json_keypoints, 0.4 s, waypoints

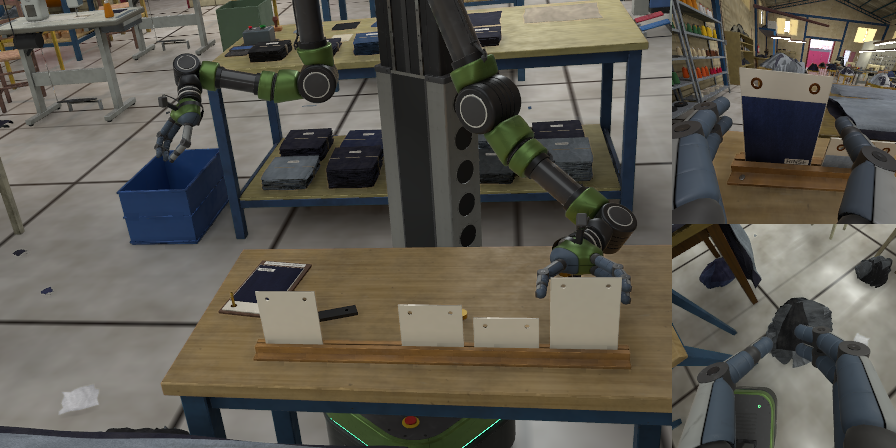R 453 -355 1033, 67 6 -74, 9 -100 0, 24, tips 0 -21 145, 12 20 147, -12 20 147. L 277 742 975, 77 64 0, 64 -77 0, 116, tips 0 67 145, 12 -66 147, -12 -66 147. Base. Camera 1218 1368 1670, -53 -73 -44, -77 63 -12
{"right": {"points": [372.8, -362.5, 1122.2, 450.8, -333.2, 1033.1, 454.8, -377.0, 1033.0], "thumb": [0.0, -21.1, 145.4], "index": [11.5, 20.0, 147.0], "middle": [-11.5, 20.0, 147.0]}, "left": {"points": [184.4, 664.8, 975.0, 320.3, 689.1, 974.8, 233.1, 794.0, 974.7], "thumb": [0.0, 67.3, 145.5], "index": [11.5, -66.2, 146.9], "middle": [-11.5, -66.1, 146.7]}, "base": [0.0, 0.0, 0.000]}

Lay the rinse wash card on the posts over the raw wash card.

{"right": {"points": [373.1, -362.1, 1122.3, 451.1, -332.6, 1033.1, 455.1, -376.6, 1033.0], "thumb": [0.0, -21.4, 145.5], "index": [11.5, 19.9, 147.0], "middle": [-11.5, 19.9, 147.0]}, "left": {"points": [203.2, 680.9, 975.2, 339.0, 705.0, 974.8, 252.1, 809.9, 974.7], "index": [11.5, -66.4, 146.9], "middle": [-11.5, -66.3, 146.7]}, "base": [0.2, -0.2, 0.000]}
